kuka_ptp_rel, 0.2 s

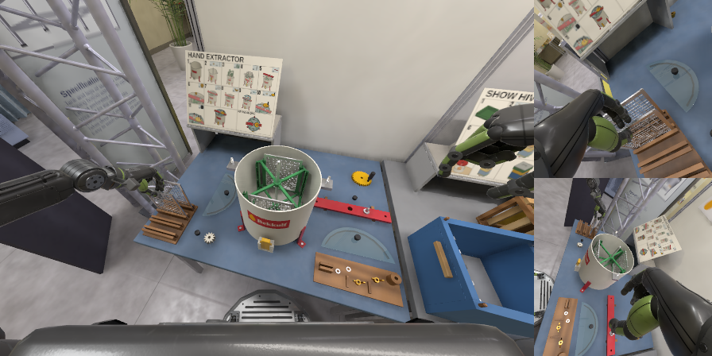R joints 98 94 -50 126 127 -90 -5, 264 -306 1191, 0 0 -100, 65 76 0, 30, tips 15 16 124, 15 78 125, 6 44 74, -10 40 66, -21 39 59. L joints 86 79 -108 101 76 -33 15, 474 395 876, -1 0 -100, -97 26 1, 9, tips 15 -35 124, 24 -60 125, 6 -58 125, -10 -40 66, -21 -39 60. Torso joints 432. Base. Camera 98 0 1396, 64 0 -77, 0 -100 0

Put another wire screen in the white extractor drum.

R: GRIP(29.9)
L: GRIP(0.0)
L: SET_thumb({thumb_x 0.1, thumb_y -2.6, thumb_z 0.0})
L: SET_index({index_x 0.0, index_y 2.6, index_z 0.1})
L: SET_middle({middle_x 0.0, middle_y 3.0, middle_z 0.0})
